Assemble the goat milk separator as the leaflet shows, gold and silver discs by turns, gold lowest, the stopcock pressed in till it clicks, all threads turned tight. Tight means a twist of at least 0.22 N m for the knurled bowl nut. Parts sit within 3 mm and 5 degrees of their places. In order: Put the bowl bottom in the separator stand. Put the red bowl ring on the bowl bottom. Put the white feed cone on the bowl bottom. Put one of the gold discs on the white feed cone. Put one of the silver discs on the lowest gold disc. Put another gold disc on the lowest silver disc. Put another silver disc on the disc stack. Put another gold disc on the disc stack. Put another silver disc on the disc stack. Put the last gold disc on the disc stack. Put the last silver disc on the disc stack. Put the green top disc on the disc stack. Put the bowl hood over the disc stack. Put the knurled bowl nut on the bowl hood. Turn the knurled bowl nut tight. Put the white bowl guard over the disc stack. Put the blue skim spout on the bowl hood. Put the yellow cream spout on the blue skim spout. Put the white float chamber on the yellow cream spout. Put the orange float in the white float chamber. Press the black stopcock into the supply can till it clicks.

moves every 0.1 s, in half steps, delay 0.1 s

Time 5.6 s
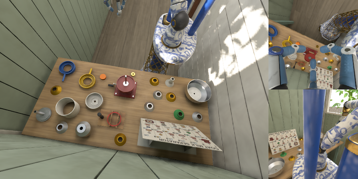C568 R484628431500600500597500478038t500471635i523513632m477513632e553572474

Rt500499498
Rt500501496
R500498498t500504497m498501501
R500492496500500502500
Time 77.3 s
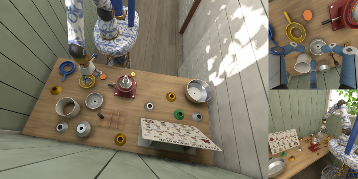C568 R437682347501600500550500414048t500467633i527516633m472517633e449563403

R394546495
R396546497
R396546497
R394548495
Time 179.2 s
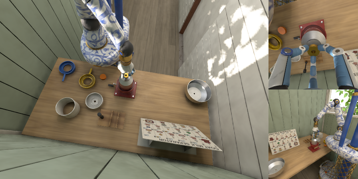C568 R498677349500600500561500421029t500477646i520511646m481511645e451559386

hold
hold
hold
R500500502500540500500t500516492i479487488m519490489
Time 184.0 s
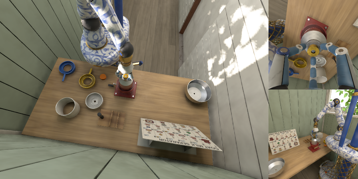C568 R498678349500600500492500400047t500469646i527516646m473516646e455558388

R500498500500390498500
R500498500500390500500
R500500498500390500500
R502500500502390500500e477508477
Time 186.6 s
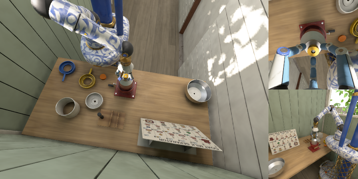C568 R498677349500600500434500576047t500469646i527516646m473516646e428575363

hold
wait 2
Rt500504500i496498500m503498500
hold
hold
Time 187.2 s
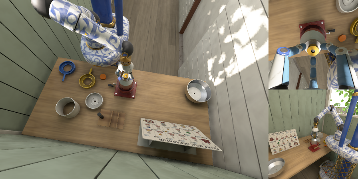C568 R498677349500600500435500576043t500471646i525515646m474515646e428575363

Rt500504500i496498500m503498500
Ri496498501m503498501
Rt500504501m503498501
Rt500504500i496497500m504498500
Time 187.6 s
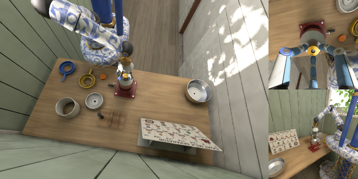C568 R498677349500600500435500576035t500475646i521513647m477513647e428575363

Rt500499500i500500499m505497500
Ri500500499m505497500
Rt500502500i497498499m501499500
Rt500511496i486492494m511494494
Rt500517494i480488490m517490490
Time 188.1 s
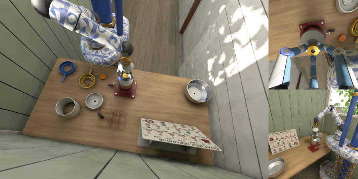C568 R498677349500600500435500576030t500476646i520511647m481511647e428575363

Rt500517492i478487488m520489488
Rt500518492i477487487m522488487
Ri477487487
Rt500518492i476487487m522487487
R502500500500524500500t500519491i475487486m523487486
R502500500500568500500i475487485e517480515
R502500502500600500500t500519491i474487485m524486485
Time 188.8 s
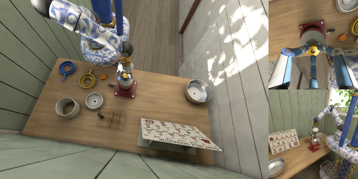C568 R498678349500600500445500583028t500478646i519511646m481511646e430573365

R500500502500610500500t500520490i472486483m525485484
R500500502500610500500t500523488i470485480m528483481
R500500502500610500500t500524488i469485480
R502498502500610500500
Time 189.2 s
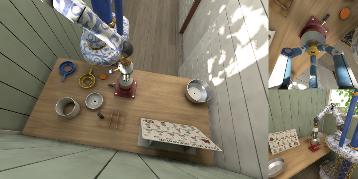C568 R498678349500600500521500598028t500478646i519510646m481511646e437566372

R502498502500612500500
R502500500500612500500
R502500500500610500500
R500500502500610500500
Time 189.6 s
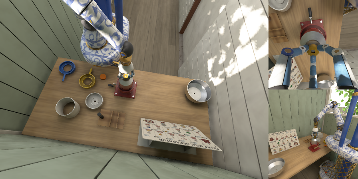C568 R498678349500600500585500552028t500478646i519511646m481511646e444562378

R500500502500610500500
R500500502500610500500
R500500502500612500500
R500500502500612500500
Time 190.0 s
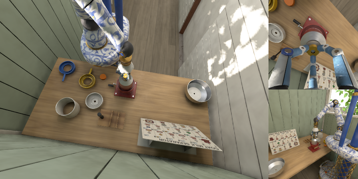C568 R498678349500600500597500474027t500478646i518511646m481511646e449559384

R500500502500610500500
R500500502500610500500
R500500502500610500500
R500500502500610500500
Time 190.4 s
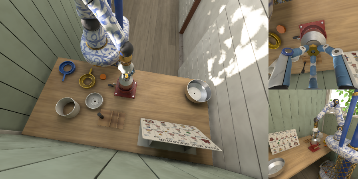C568 R498678349500600500548499412027t500479646i518512646m481511646e453558387

R500500502500610500500
R500500502502612500500
R500500502502612500500
R500500502500610502500
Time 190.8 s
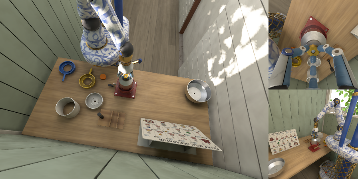C568 R498678349501600500469500405027t500479646i518512646m481511646e456558389

R500500502500610502500
R500500504500610500500t499522488i469485480m528483482e506500508
R500500504500612500500
R498500504500612502500
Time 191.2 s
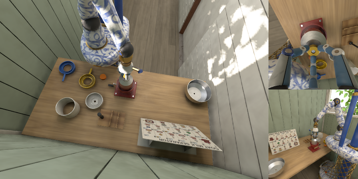C568 R498678349501600500410500457027t500479646i518512646m481512646e459558391

R500500504500610502500m529483481
R500500504500610500500
R500500504500610500500
R500500506500586500500
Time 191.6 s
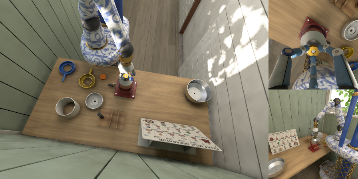C568 R498678349500600500407501536028t500479646i519512646m481512646e461558393

R500500506500544502500
hold
hold
hold
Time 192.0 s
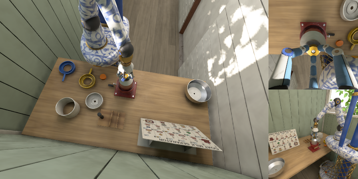C568 R498678349500600499422500562028t500479646i519512646m481512646e462558394

Rt500512495i482492492m516491492
Rt500501500i499500500m501500500
Rt500499500i501500500m499500500
Rt500499500i501501500m498501500
Rt500499499i500501499
Rt500498499i500501499m498501500
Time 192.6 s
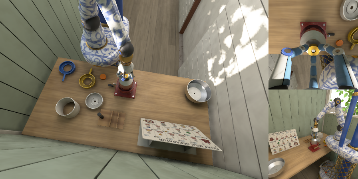C568 R498678349500600499422500562033t500476647i522513647m480512646e462558394

Rt500493499i505504499m494503500
Rt500492500i506504499m494503500
R500500500t500495501
Ri502501500m497501500
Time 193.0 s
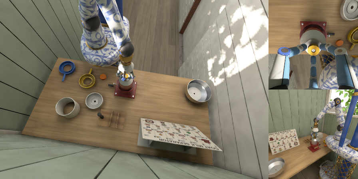C568 R498678349500600500421500562045t500469646i527516646m475515646e462558394

hold
Ri499499501
R500500500500476498500
R500500500500432498500
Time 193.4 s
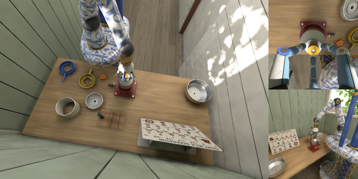C568 R498678349500600500418500557047t500468647i528516647m473516646e462558394

R500500500500400500500
R500500500500390500500
R500500500500390500500
R498500500500390500500
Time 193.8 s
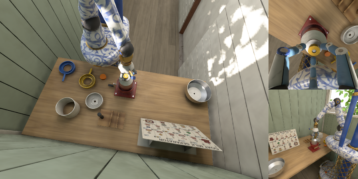C568 R498678349500600499401500484047t500468647i527516647m473516646e460558392

R500500500502390500500
R500500498502388500500
R500498498500388500500
R498500500500390500500
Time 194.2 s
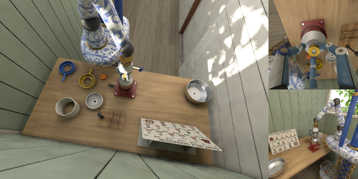C568 R498678349500600500444500417047t500468647i527516647m473516646e457558390

R500500502502390500500e481502483
R500500500502390500500
R500500498500390498500
R500500500500390498500
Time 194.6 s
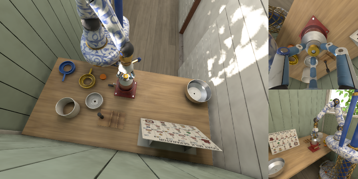C568 R498678349500600500521500402047t500468647i527516647m473516646e454558387

R500500500500388500500
R500500500502388500500
R500500500502390500500
R500500500500390500500
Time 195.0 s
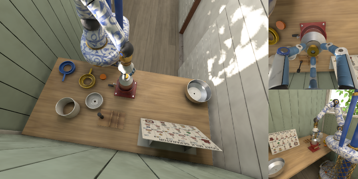C568 R498678349500600500585500448047t500468647i527516647m473516646e450559384

R500500500500390500500
R500500500500390500500e473512475
R500500498500390500500
R498500498500390500500
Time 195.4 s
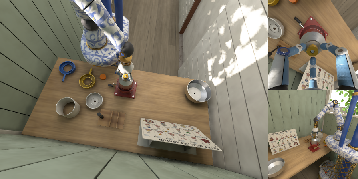C568 R498678349500600500597500526047t500468647i527516647m473516646e445562379

R500500500500390500500
R500500500500390500500
R500500500500388500500
R500500500500388500500
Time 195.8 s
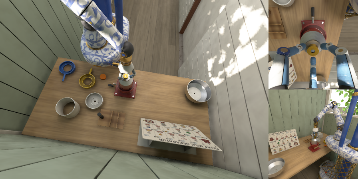C568 R498678349500600500547500588047t500468647i527516647m473516646e439565374

R500500500500390500500
R498500500500390500500e462534462
R498500500500390500500
R500500500502390500500
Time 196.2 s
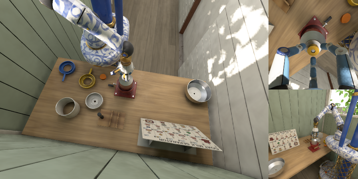C568 R498678349500600500469500595047t500468647i527516647m473516646e431572366

R500500500500414500500
R500500500500458500500
R500500500500488500500
hold
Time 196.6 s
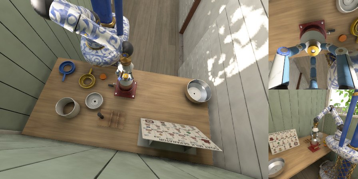C568 R498678349500600500434500575047t500468647i527516647m473516646e428576362

hold
hold
Rt500503500i497498500m502499500
Rt500505500i495497500m504498500
Rt500505500
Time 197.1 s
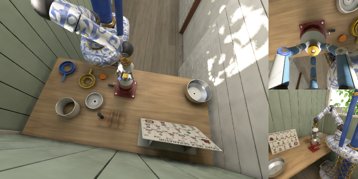C568 R498678349500600500434500575043t500471647i525515647m474515646e428576362

Rt500505500i495497500m504498500
Rt500505500i495497500m504498500
Rt500505500i495497500m504498500
Rt500505500i500500499m504498500
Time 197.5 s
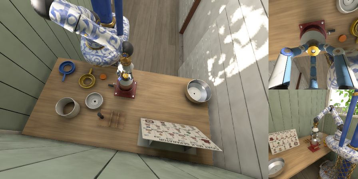C568 R498678349500600500434500575032t500476647i521512647m479512646e428576362

Rt500500499i500500499m504498500
Rt500505498i491495497m506496498
Rt500514493i479488490m516490491
Rt500519492i475485487m521487488
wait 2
Rt500517492
R500500502500508500500i478485487
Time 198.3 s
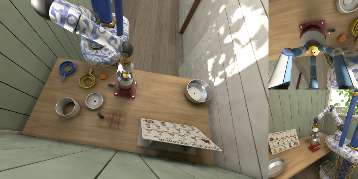C568 R498678349500600500434500576028t500478646i519512647m481511646e428576362

R500500502500546500500
R500500502500586500500
R500500500500606500500t500518491i476486486m520487487
R500500500500610500500t500521489i473485483m523485485
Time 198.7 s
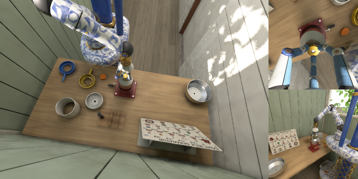C568 R498678349500600500471500596028t500478646i520511647m482511646e432570367

R500500500500610500500t500523488i471483481m525484483
R500500502500612500500t500524488i470482480m526483482
R500500502500612500500
R500500502500610500500
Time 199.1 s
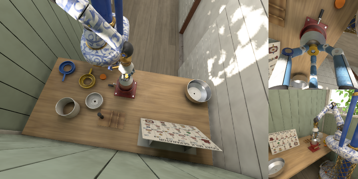C568 R498678349500600500550500587027t500478646i519511646m482511646e440564375

R500500502500610500500
R500500502500610500500
R500500502500610500500
R500500502500612500500
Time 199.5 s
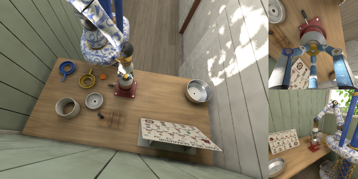C568 R498678349500600500597500524027t500478646i519511646m482511646e446561381

R500500502500612500500
R500500502500610500500
R500500502500610500500
R500500504500610500500
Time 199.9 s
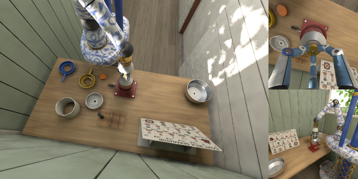C568 R498678349500600500584500446027t500478646i519511646m481511646e451559385

R500500504500610500500
R500500504500610500500
R500500504500612500500t500524487m527482481
R500500504500612500500
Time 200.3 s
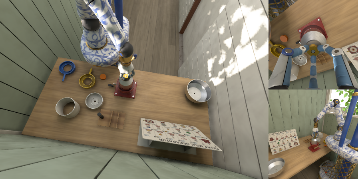C568 R498678349500600500519500402027t500479646i519512646m481512646e455558388

R500500504500610502500
R502500504500610502500
R502500504500610500500e508498506
R500500504500610500500t500523488i472480480m527481481
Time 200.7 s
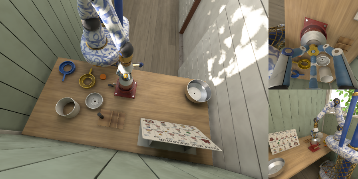C568 R498678349500600500442500419027t500479646i519512646m481512646e457558390

R500500502500610500500
R502500504500610500500
R502500504500610500500
R502500504502610502500
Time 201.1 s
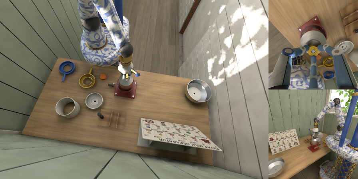C568 R498678349501600499401500486027t500479646i520511647m482512646e460558392

R502500502502610502500
R502500502500604500500i470481480m525480481
R502500502500566500500
R502500502500526500500
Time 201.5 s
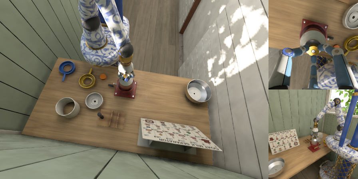C568 R498678349501600500419501558027t500479646i520511647m483512646e462558394

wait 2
Rt500518491i476486486m520485487
Rt500506498i491495497m507494497
Rt500499500i501500500m499500500
Rt500499500i501500500m499501500
Rt500499500i501501500m498501500
